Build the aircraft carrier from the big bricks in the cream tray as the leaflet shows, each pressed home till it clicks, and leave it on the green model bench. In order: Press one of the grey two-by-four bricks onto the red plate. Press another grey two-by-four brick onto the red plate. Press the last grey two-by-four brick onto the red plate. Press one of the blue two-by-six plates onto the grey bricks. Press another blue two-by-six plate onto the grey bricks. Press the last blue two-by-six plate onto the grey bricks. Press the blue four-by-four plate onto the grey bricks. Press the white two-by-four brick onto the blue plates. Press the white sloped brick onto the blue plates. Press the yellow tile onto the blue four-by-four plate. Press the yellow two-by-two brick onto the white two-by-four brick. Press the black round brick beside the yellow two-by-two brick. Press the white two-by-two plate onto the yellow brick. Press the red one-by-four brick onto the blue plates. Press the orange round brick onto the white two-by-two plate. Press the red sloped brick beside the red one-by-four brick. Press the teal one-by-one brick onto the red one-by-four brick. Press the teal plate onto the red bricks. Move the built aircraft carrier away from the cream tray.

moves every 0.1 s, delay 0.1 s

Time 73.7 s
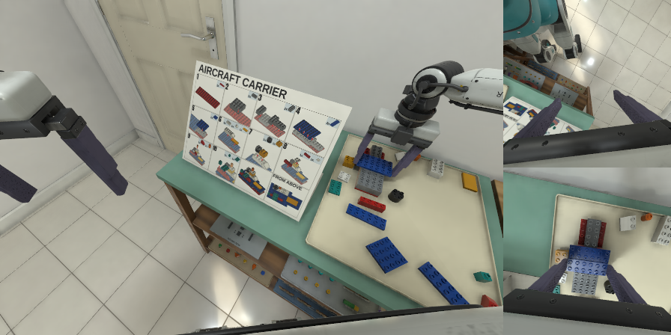C549 R592615349501600500589499454095e622529283 L433566293500600500401500490128e374507247

hold
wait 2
R500501500
R500499500
R501498500
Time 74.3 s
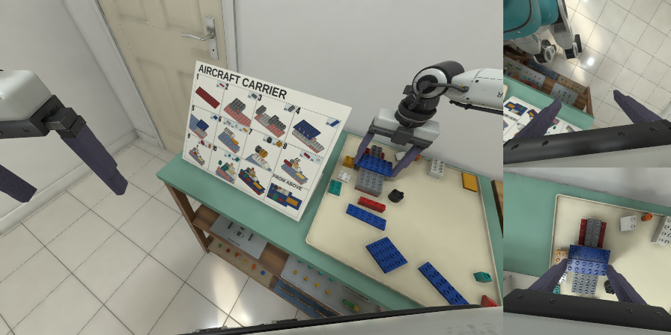C549 R592615349500600500589500454095e622529283 L433566293500600500401500490128e374507247

hold
R500501500
R500504500
R500509500
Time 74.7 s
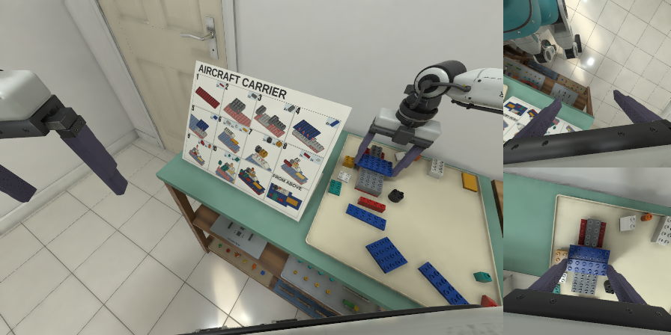C549 R592615349500600500589500454095e623529282 L433566293500600500401500490128e374507247

R500513500
R500517500
R501520500
R501519500
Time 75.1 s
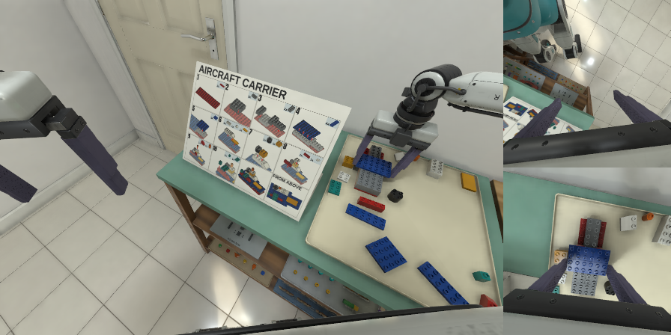C549 R593617350501600500589499454095e622530284 L433566293500600501401500490128e374508247

R501518500
R501511500
R500504500
R500502500
